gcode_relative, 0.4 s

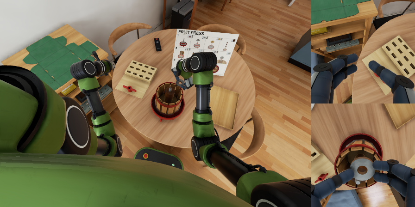R 524 9 1005, 0 0 -100, -58 -81 0, 31, tips 0 -24 129, 12 24 131, -12 24 131. L 486 440 999, 40 40 -82, 71 -71 0, 20, tips 0 19 146, 12 -19 147, -12 -18 147. Base. Camera 92 19 1619, 41 12 -91, 29 -96 0

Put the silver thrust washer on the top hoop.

T1 G91 G1 X-18.9 Y27.5 Z-12.2 A0.3 B-0.1 C4.0 S16.2
T2 G91 G1 X0.0 Y0.4 Z-0.2 A0.0 B0.0 C0.0 S20.9
